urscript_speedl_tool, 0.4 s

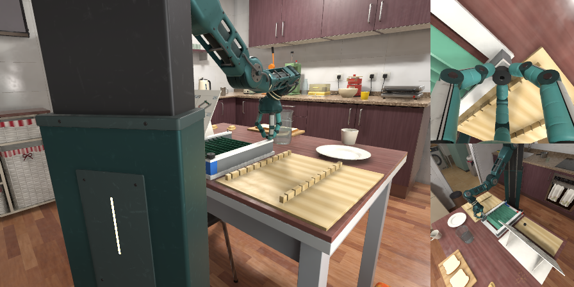R 219 233 977, 0 100 0, 84 0 -55, 25, tips 0 -21 153, 17 10 153, -19 11 152. Base. Camera 322, -1 26 97, 100 2 0

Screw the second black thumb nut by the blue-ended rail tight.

speedl(in_tool([-0.001, -0.001, 0.000, -0.01, -0.02, 2.06]), a=5)
rq_move(243)
set_thumb([0.000, 0.020, -0.008])
set_index([-0.018, -0.008, -0.010])
set_middle([0.023, -0.013, -0.009])
set_base([0.000, 0.000, 0.000])
